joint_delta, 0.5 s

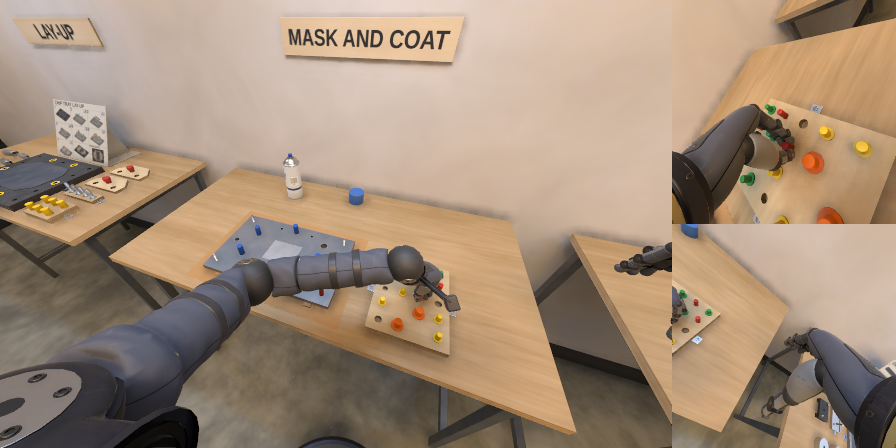R joints 94 86 -74 123 -101 76 -142, 460 -370 278, 0 0 -100, 100 0 0, 96, tips 15 -12 123, 21 106 124, 4 106 125, -13 107 122, -28 104 102. L joints 55 12 -72 93 33 -70 39, 526 -88 40, 0 -1 -100, -81 58 -1, 7, tips 15 -35 125, 24 -55 126, 7 -59 126, -10 -41 66, -21 -39 60. Torso joints 735. Base. Head 18 41. Camera 130 25 595, 71 23 -66, 31 -95 0

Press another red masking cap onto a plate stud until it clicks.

R500499500500499501501500 L545512544537554433494493t502488495i499505497m499507497r500500495l501500497 B500500500
